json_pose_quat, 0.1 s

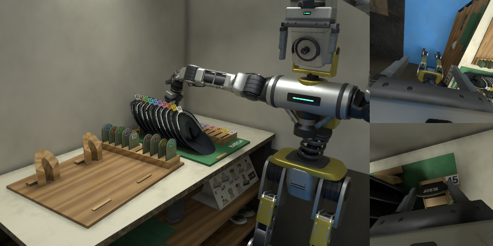R -93 -814 119, 0 -33 -94, -100 0 0, 75. L 395 84 531, 0 0 -100, 0 -100 0, 110. Base. Camera 1246 375 628, -74 -60 -31, -63 78 1
{"right": {"position": [-0.093, -0.814, 0.119], "rotation": [0.118, 0.698, -0.696, 0.119], "gripper": 0.075}, "left": {"position": [0.395, 0.084, 0.531], "rotation": [0.001, 1.000, 0.000, 0.000], "gripper": 0.110}, "base": [0.000, 0.000, 0.000]}

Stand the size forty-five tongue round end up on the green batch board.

{"right": {"position": [-0.094, -0.817, 0.114], "rotation": [0.107, 0.699, -0.699, 0.111], "gripper": 0.065}}
